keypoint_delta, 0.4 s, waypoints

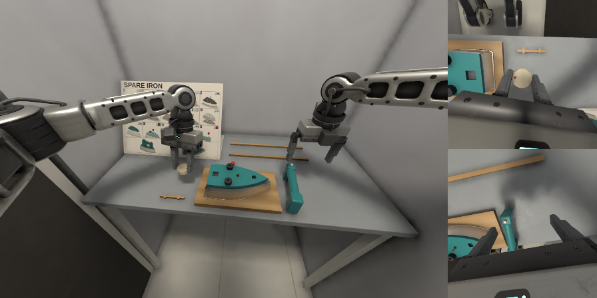R 265 307 351, 0 100 0, 100 0 -6, 110. L -130 334 337, -9 96 -26, -95 0 31, 39. Base. Camera 419, 0 61 79, 100 0 0

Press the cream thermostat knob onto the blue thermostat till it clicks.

R500500500 L647439481518499483510499507 B500500500
